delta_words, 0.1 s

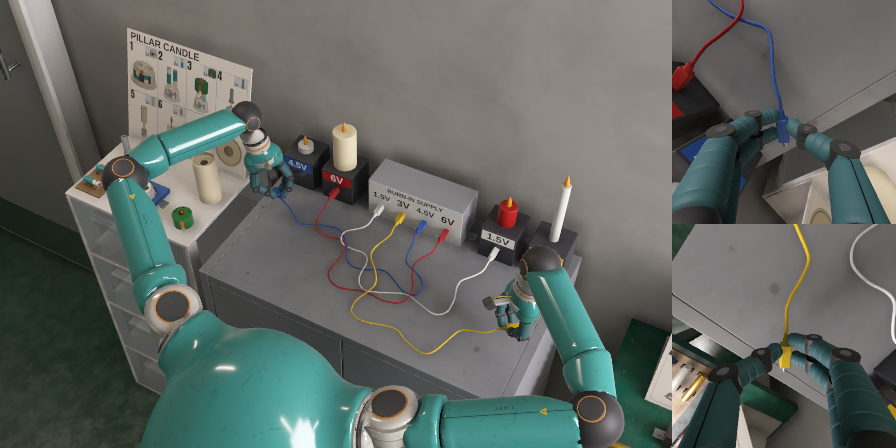R 312 1368 1002, -9 98 15, -25 -17 95, 5, tips 0 -10 144, 12 12 146, -12 13 147. L -184 1373 1415, 20 98 0, -93 19 -32, 6, tips 0 10 144, 12 -13 146, -12 -12 147. Base. Camera 1424, -2 72 69, 100 3 0

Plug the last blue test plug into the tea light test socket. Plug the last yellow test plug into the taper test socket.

R right 23 down 1 away 36 tipaway 4 ccw 13 tipleft 1 close 5t500526484i500479489m500476488 L right 5 up 3 away 7 tipaway 1 cw 13 tipright 3 close 6t500481490i500514494m500517492 B500500500
